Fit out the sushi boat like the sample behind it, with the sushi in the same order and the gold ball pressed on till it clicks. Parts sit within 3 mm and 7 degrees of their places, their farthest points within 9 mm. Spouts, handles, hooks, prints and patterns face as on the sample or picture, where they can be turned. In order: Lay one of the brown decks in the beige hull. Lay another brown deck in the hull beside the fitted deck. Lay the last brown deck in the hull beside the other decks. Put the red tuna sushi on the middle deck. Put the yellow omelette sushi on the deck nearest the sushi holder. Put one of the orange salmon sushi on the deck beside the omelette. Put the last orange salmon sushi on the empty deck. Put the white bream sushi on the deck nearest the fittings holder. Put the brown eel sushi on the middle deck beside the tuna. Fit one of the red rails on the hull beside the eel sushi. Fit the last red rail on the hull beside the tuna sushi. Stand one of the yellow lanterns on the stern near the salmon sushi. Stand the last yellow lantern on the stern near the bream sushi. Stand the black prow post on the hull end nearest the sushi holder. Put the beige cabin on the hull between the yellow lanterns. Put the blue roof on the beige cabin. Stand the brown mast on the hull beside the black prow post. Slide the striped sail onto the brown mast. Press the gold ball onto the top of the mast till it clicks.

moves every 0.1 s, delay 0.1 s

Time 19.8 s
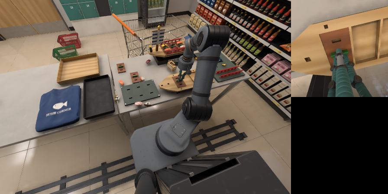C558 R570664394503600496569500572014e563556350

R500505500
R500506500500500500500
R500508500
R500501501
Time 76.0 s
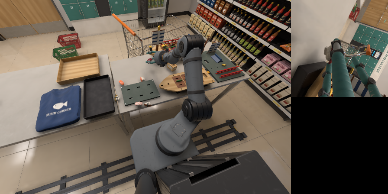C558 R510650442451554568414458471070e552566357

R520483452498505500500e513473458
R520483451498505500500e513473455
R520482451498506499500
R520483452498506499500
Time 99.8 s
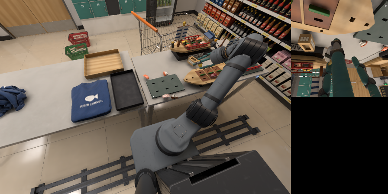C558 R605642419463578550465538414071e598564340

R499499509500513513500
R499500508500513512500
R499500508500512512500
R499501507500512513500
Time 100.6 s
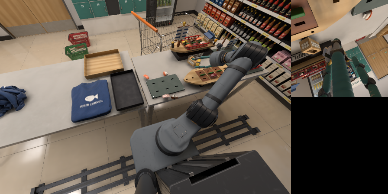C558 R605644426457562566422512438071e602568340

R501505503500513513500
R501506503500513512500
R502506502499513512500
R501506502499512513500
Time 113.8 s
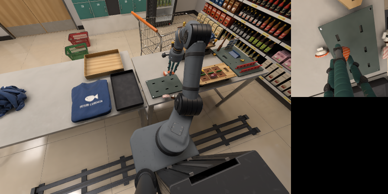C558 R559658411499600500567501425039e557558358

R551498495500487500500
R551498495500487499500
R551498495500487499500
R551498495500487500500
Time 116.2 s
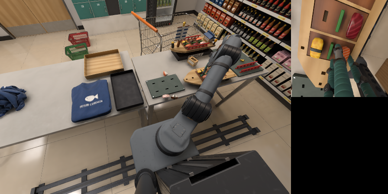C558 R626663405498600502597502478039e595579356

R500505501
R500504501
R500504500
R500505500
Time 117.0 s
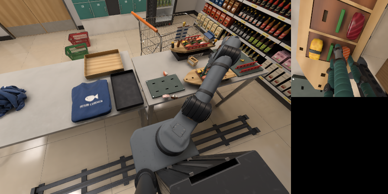C558 R627665405498600502597502478039e595580357

hold
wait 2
R500501500500500500510
hold
hold
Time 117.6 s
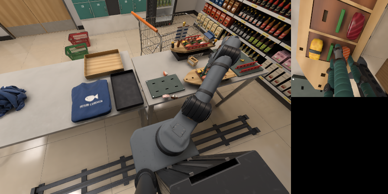C558 R626665405498600502597502478043e595580356

hold
R500495500
R500485500
R500476499
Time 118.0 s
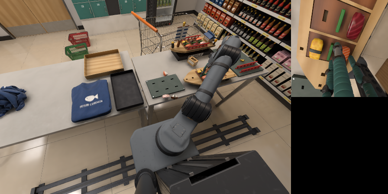C558 R626661405498600502597502478049e595579356

R499472499500501500500
R492475502501504501513
R475488508501510504500
R461498513501515506500
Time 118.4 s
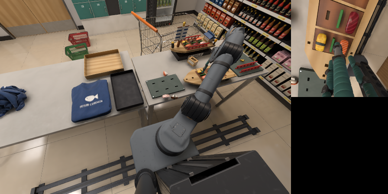C558 R619653408495600504594506467059e592574356

R455502516501516506500
R455502515501517506500
R455502515502517506500
R456502515502517506500
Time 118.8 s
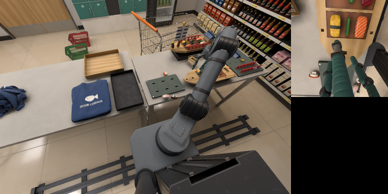C558 R599654414488599508582515445062e583569357

R455502515502517506500
R456502515502517506500
R455501515502517506500
R455501515502518506500
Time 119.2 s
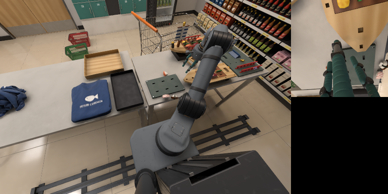C558 R579655421482597515563523426062e574564358

R455502515502518507500
R456504515502517507500
R456509515502517506500e482497504
R458514515502516506500e482500505
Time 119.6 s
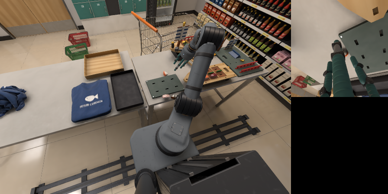C558 R560658427478595523538530413062e564561360

R464519512502514505500e483503508
R469521510501512504500
R476520508501509504500
R484515506501506503500
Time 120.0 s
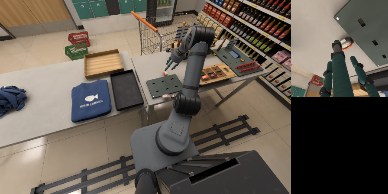C558 R548666431477593528521533408062e558563364

R493507503501503501500
hold
R500500499
hold
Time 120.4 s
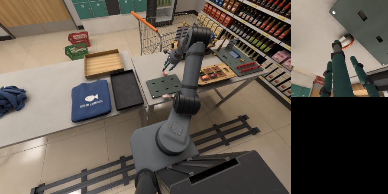C558 R546667432477593529520533408062e556564365

R500503500
R500509500498501500500
R499515499497502500500
R499518499498502499500
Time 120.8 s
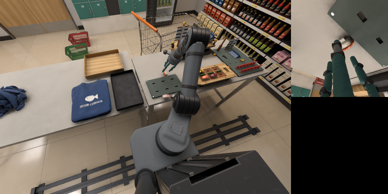C558 R546671432477594527518531407062e556566366

R500517499
R500514499500501500500
R500510500
R500505500
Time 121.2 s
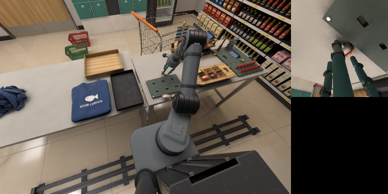C558 R546677431478594526517530406062e556569369

hold
hold
R500499500500500500477
hold
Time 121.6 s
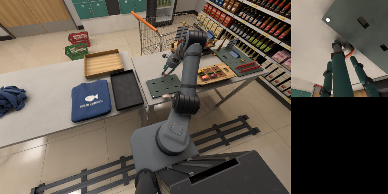C558 R546678431478594527517530406061e556569369

R500500500
hold
hold
hold
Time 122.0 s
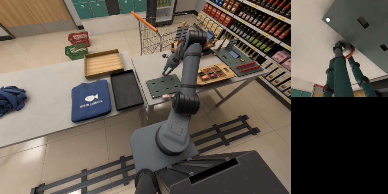C558 R546678431478594527517530406044e556569369

hold
hold
R500500500500500500505
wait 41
R500498500
R500492500
R500486500
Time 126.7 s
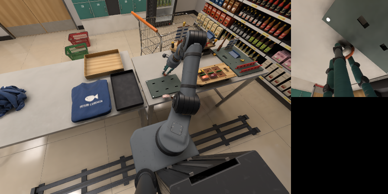C558 R546675431478594527517531406044e556568368

R500485500
R500488500
hold
hold
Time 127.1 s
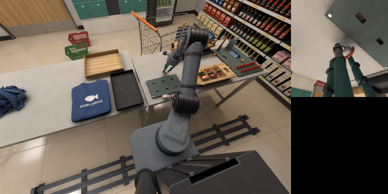C558 R546671431478594527517530406044e556565366

R500500500
hold
R500495498
R500483493500498500500
R499475487500495500500
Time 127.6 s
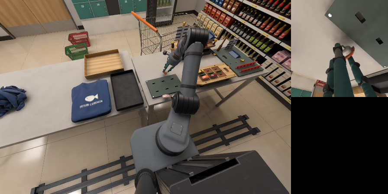C558 R546668430478594526518531407044e556563364

R498476482500489500500
R498483481499483500500
R498490484499481500500
R498495485499482500500
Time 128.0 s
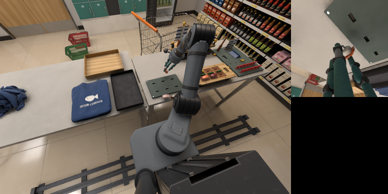C558 R545660423474594522535531412044e557558359

R498496486500482501500
R498497486500481501500
R499497485499482500500
R498497485499482500500
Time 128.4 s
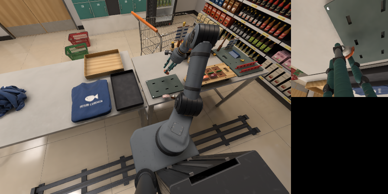C558 R544658416468594513561531427044e559558358

R499497486500482500500
R499498486500482500500
R499498486500482500500
R499498486500482500500
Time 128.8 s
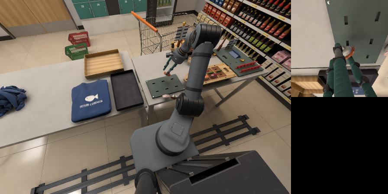C558 R544657410466594505577531444044e560558357

R499497486499482500500
R499497486499482500500
R499498486499482500500
R500498486500482500500
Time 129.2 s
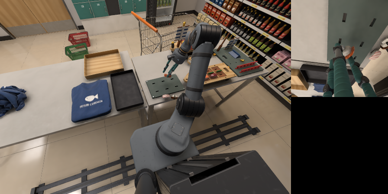C558 R544656403466594494590531470044e560559357

R500498486500482500500
R501497485499482500500
R501497486499482500500
R501498487500482500500
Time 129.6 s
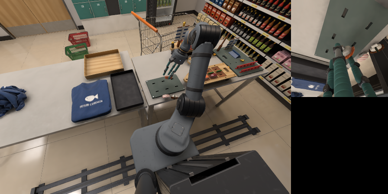C558 R544655398469594486595531493044e560558357

R501498487500482500500
R501498486499482500500
R502498486499482500500
R502499487500481500500
